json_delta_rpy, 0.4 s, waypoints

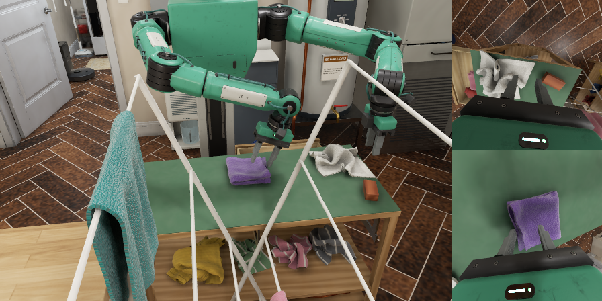R 541 109 890, 1 -36 -93, -2 -93 36, 48. L 605 437 946, -5 0 -100, 100 -2 -5, 38. Base. Camera 1498 -81 1531, -85 7 -53, 10 99 -4

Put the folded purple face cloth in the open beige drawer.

{"right": {"position": {"x": -0.5, "y": 1.8, "z": 7.2}, "rotation": {"roll": 4.6, "pitch": 0.0, "yaw": 0.0}, "grip": 0.50}, "left": {"position": {"x": -0.1, "y": 0.2, "z": -0.1}}}
